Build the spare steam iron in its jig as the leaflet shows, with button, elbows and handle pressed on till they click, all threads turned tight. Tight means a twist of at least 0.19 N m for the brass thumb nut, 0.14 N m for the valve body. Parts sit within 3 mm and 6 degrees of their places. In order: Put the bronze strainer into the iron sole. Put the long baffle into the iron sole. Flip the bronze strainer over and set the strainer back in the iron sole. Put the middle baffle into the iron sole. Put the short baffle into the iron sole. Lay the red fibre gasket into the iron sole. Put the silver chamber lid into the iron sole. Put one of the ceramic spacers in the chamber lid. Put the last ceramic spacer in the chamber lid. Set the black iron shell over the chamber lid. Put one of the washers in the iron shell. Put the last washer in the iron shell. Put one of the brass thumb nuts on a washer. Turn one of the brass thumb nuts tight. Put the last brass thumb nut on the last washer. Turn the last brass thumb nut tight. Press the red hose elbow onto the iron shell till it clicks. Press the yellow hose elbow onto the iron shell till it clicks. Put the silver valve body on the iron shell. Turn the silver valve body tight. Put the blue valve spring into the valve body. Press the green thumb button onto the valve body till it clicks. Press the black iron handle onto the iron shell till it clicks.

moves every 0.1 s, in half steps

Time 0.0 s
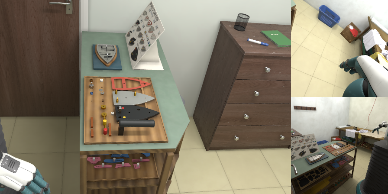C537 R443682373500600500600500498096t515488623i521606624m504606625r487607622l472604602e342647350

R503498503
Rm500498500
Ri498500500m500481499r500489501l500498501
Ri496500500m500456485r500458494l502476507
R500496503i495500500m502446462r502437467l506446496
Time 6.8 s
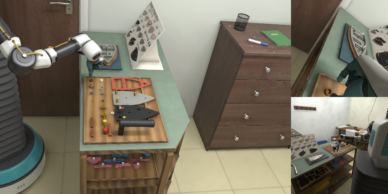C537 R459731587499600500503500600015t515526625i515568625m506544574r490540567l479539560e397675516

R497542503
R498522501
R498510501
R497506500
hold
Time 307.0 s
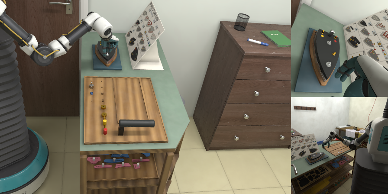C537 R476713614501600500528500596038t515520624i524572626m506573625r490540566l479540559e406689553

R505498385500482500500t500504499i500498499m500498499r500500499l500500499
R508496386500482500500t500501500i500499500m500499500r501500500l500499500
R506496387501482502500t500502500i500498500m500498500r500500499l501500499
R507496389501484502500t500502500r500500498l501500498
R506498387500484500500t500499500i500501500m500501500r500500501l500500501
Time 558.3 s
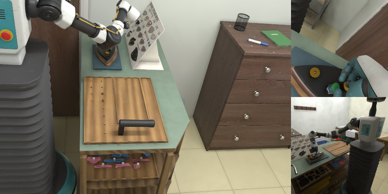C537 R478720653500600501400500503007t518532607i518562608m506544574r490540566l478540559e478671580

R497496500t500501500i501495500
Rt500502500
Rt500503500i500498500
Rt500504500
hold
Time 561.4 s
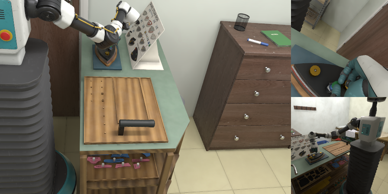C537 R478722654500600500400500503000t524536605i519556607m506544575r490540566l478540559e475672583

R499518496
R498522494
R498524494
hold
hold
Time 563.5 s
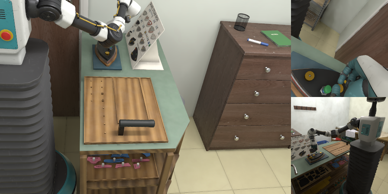C537 R479711654500600500400500503000t524536606i519556608m506544575r490540566l478540559e479669582

hold
hold
hold
Rt500496505i499505506m500500504
Rt499484514i499519515m499502520
Rt496467518i501536517m498522542
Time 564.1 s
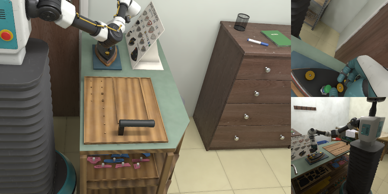C537 R479711654500600500400500503016t524526617i518570621m506544589r490540566l478540559e480668581

Rt494461511i503538508m500555543
Rt494470503i506527500m501557527
Rt494483498i505513498m502536506
Ri503505499m501515500
Rm500506499
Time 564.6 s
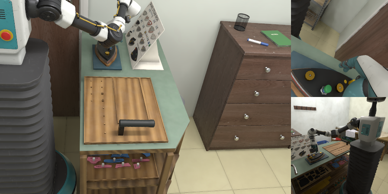C537 R479711654500600500400500503096t515488623i524606624m506605626r490540566l478540559e480669581

R497494497t499506501i500495501m500493500
R502488496500502500500t500511501i500488501m500489500
R506480492500506500500t500515501i500487501m500488500
R523478483500516500500t500512500i500489500m500488500
R539480475498526501500t500512500i500489500m500488500
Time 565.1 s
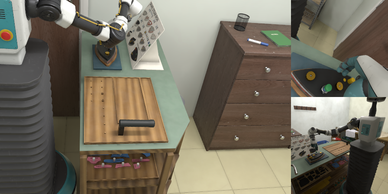C537 R482709652500600500400500510070t515505624i524589626m506589625r490540566l478540559e483666579

R551486467498534501500t500512500i500490500m500488500
R552492466498536501500t500506500i500491500m500495500
R551496464498536501500t500504500i500496500m500495500
R550496466498534501500t500499500i500500499m500499500
R540496473500526500500t500511499i499495499m500493499r500500498l501500499
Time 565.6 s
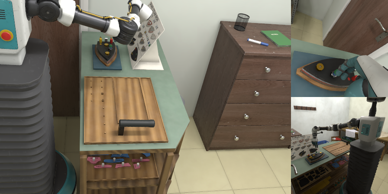C537 R495708644499600498408499539052t515513624i524580625m506579625r490540566l478540559e496651564

R527496482500518500500t500502500i500499500m500499500r499500500l501499500
R511496491500510500500t500511499i500494500m500495499r500500499l500500499
R502496496t500497500i500501500m500502500r500500501l500500501
Rt500496500
Ri500503500
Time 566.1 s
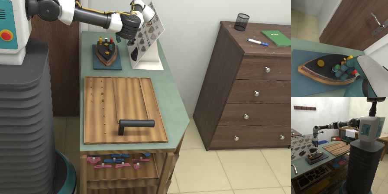C537 R497708642498600498410499544046t515517624i523578625m506578625r490540566l479539559e499643561

hold
B500500498
B499502491
B498503481
B498505470
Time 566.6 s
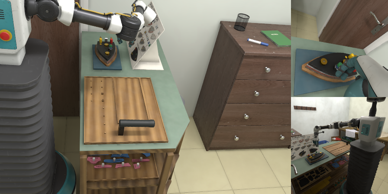C537 R501708638498600498412499547048t515515624i523578625m506578625r490540566l479539560e499643557

B497507461
B496509452
B495510444
B495512435
B495513429
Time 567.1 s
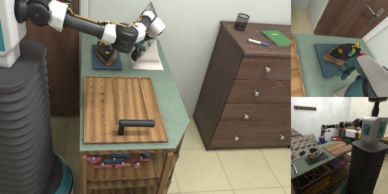C537 R513708608498600499423499564048t515515624i523578625m506578625r490540566l479539560e497643532

B495514425
B495514421
B494515418
B494515417
B494515416
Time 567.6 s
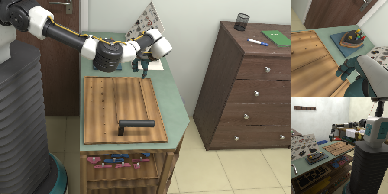C537 R521708562498600499445499583048t515515624i523578625m506578625r490540566l479539560e484643494

B494515417
B494515419
B495514423
B495513430
B495512436
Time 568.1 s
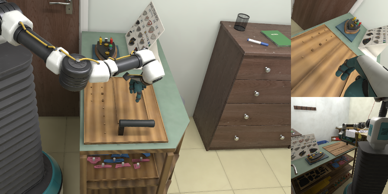C537 R516708517498600500470499595048t515515624i523578625m506578625r490540566l479539560e461643462

B496510443
B497508450
B497507460
B497506470
B498504480
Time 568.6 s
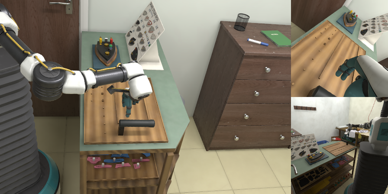C537 R508708494498600501485499599048t515515624i523578625m506578625r490540566l479539560e443643447

B499501490
hold
hold
hold
hold
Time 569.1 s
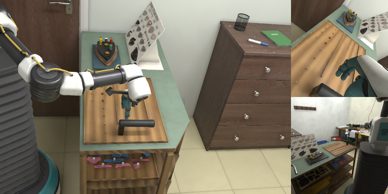C537 R508708493498600500486499599048t515515624i523578625m506578625r490540566l479539560e441643445

hold
hold
hold
hold
R498510504
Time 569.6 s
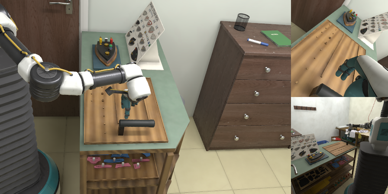C537 R508708493498600500486499599048t515515624i523578625m506578625r490540566l479539560e441643445

R501526504
R501548504498500501500
R501560504
R500558506
R498540504
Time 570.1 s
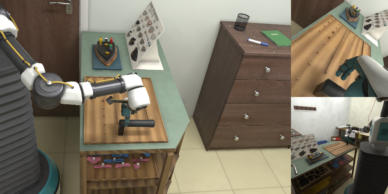C537 R508721494497600500486500599048t515515624i523578625m506578625r490540566l479539560e441657451

R496524501
R497514500
R497510500
R498504501
hold
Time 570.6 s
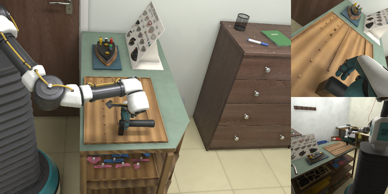C537 R508724494497600500486500599048t515515624i523578625m506578625r490540566l479539560e440661453

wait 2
Rt500506500i500495500m500496500
hold
Rm500496500
Rt500504500i500496500m500496500
Rt500503500i500496500m500496500
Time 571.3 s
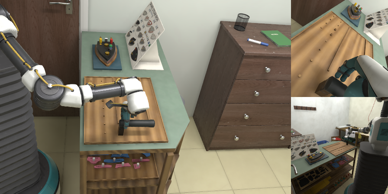C537 R508724494497600500486500599037t515521624i523573625m506573625r490540566l479539560e440661453

Rt500503500i500496500m500496500
Rt500504500i500496500m500496500
Ri500496500m500496500
Rt500499500i500501500m500496500
Rt501511498i500495499m500496499r500500499l500500499
Rt502525492i499489497m500491496r500500497l500500497
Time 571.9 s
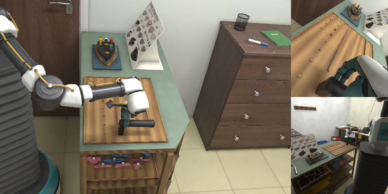C537 R508724494497600500486500599028t515525624i524568625m506568625r490540566l479539559e440661453

Rt503534487i498484495m499486494l501500497
Rr500500497
Rt503532488i498483495m499484494r500500497l501501498
Rr500500497l500500498
Rr500500497l500500498
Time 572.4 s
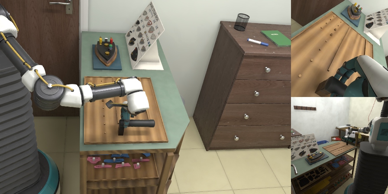C537 R508724494497600500486500599026t515527624i524567625m505567625r490540561l479540555e440661453

Rr500500497l500500498
hold
Rm500484493r500501497l500501498
R497498503
hold
Rr499501499l500501499
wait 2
R498494501r500502499
R497488500
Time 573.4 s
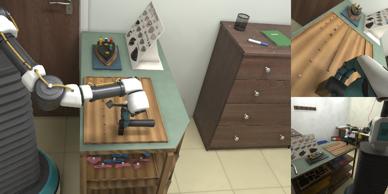C537 R508724494497600500486500599026t515527624i524567625m506567625r490542556l478542551e440661453

R497482500
R497476500
R498472501
R497468503
R497464503
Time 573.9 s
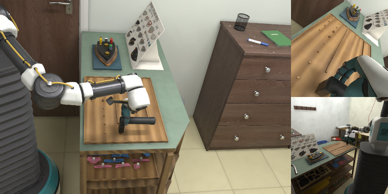C537 R509720494497600500486500599026t515527624i524567625m506567625r490543556l478542551e441657451

R497460500
R497452500500500497500
R496446498502500496500
R496460501502500496500
hold
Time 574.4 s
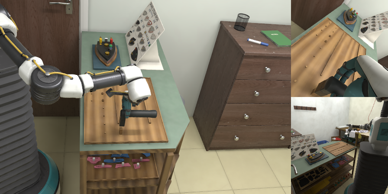C537 R509709493499600500486500599026t515527624i524567625m506567625r490543556l478542551e441646446

hold
hold
R498478501
R498458504499502498500
R499442517499510498500t505532487
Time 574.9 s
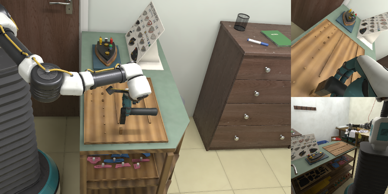C537 R509706494500600500486500599026t515527624i524567625m506567625r490543556l478542551e441643445

R500442537500522500500
R503458566500538500500
R506480587500550500500
R507494597500556500500
R509496597502556499500
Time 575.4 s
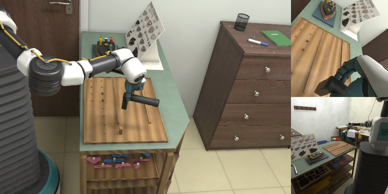C537 R510698510499600499518501598026t516527624i524567625m506567625r490543556l478542551e442639444

R509498597502556499500
R510498602500558497500
R512498603500560497500
R512496603500560497500
R512496603499560498500
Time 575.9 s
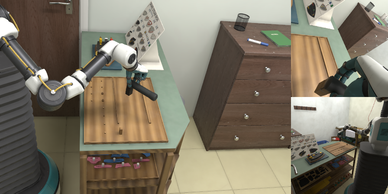C537 R513698533500600501563500578026t516527624i524567625m506567625r490543556l478542551e439675467

R510496604499560498500
R509498606499560498500t502532487
R507498607498562501500
R506498605498562501500
R506496605497562500500
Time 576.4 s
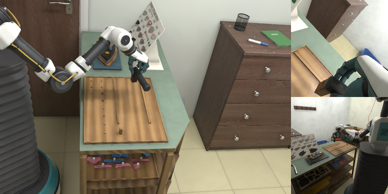C537 R517698559499600501593500536026t515527624i524567625m506567625r490543556l478542551e434688515

R506496605497560500500
R507496607497560500500
R506496600497558500500
R504496594499554498500
R502494582499548498500
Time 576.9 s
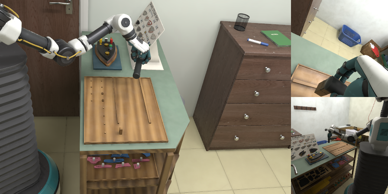C537 R520699584499600500599501486026t515527624i524567625m506567625r490543556l478542551e431674545

R502496567499536498500
R502494546499526498500
R498496523
hold
hold
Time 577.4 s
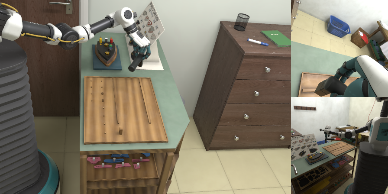C537 R521699594500600500594500467026t515527624i524567625m506567625r490543556l478542551e433662555

hold
hold
hold
B500500502
B502502510
B504504524
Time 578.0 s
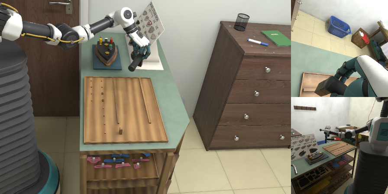C537 R520698595500600500595500468026t515527624i524567625m506567625r490543556l478542551e432663556

B507507540
B509509553
B511511564
B512512570
B513513575
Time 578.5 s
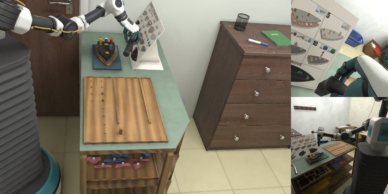C537 R504699635500600500599500488026t515527624i524567625m506567625r490543556l478542551e426662578

B512512573
B511512570
B510511563
B509509552
B507506540
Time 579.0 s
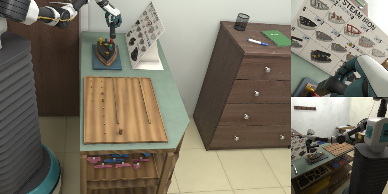C537 R475698677500600500599500511026t515527624i524567625m506567625r490543556l478542551e413663603

B504504524
hold
hold
Rt504531488i498482494
hold
